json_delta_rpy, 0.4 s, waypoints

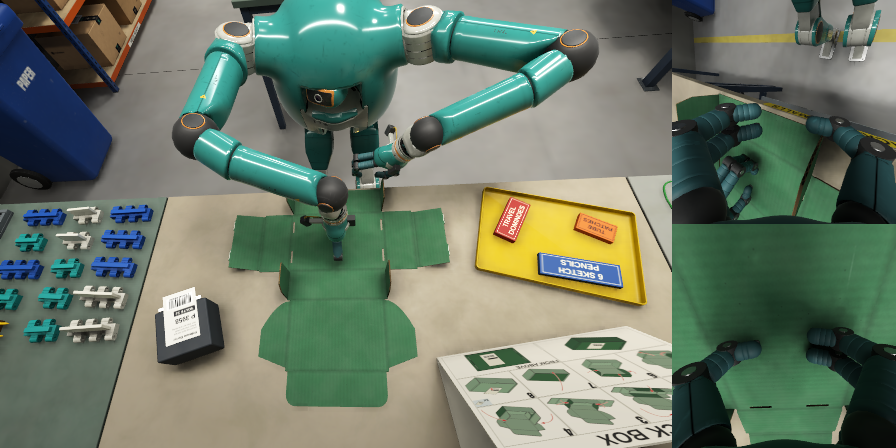R 514 10 1, 0 0 -100, -100 -1 0, 44, tips 0 -31 128, 12 30 129, -12 30 129. L 336 89 52, -18 -54 -82, -12 84 -53, 43, tips 0 31 129, 12 -30 131, -12 -30 131. Base. Camera 863 71 785, -45 -8 -89, -1 100 -9

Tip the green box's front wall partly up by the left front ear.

{"right": {"position": {"x": 0.0, "y": -0.1, "z": -13.3}, "rotation": {"roll": -0.3, "pitch": 0.2, "yaw": -0.2}, "thumb": {"thumb_x": 0.0, "thumb_y": -0.1, "thumb_z": 2.5}, "index": {"index_x": 0.0, "index_y": 0.2, "index_z": 1.7}, "middle": {"middle_x": 0.0, "middle_y": 0.2, "middle_z": 1.7}}, "left": {"position": {"x": 1.3, "y": -0.5, "z": -1.2}, "rotation": {"roll": -0.3, "pitch": 0.5, "yaw": 0.0}, "grip": 0.35, "thumb": {"thumb_x": 0.0, "thumb_y": -0.1, "thumb_z": 0.1}, "index": {"index_x": 0.0, "index_y": -0.1, "index_z": 0.1}, "middle": {"middle_x": 0.0, "middle_y": -0.2, "middle_z": 0.1}}}
